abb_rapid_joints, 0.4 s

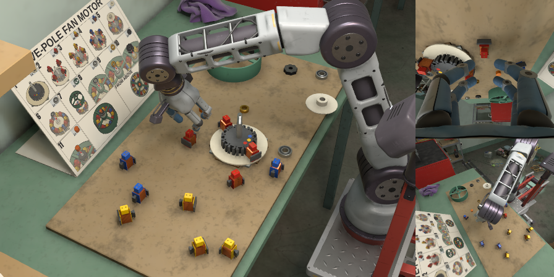R joints -28 17 89 -19 89 38, 772 148 100, -6 -40 -91, 99 -13 0, 33, tips 18 -25 147, 18 25 147, -18 24 146, -18 -24 146. Torso joints 138. Base. Camera 240 1013 1005, 35 -63 -70, -88 -48 -1
MoveAbsJ [-27.9,16.9,88.7,-19.4,89.0,38.4], vmax, fine, tool0;
g_MoveTo 33.2;
Set_thumb [18.4,-24.5,147.0];
Set_index [18.4,24.7,146.6];
Set_middle [-18.4,24.1,146.4];
Set_ring [-18.4,-24.1,146.3];
Set_torso [138.1];
Set_base [0.0,0.0,0.0];

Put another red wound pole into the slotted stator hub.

MoveAbsJ [-27.9,17.0,89.2,-19.3,88.5,39.0], vmax, fine, tool0;
g_MoveTo 33.6;
Set_thumb [18.4,-24.1,147.0];
Set_index [18.4,25.2,146.6];
Set_middle [-18.4,24.2,146.4];
Set_ring [-18.4,-23.7,146.4];
Set_base [0.2,-0.2,0.0];
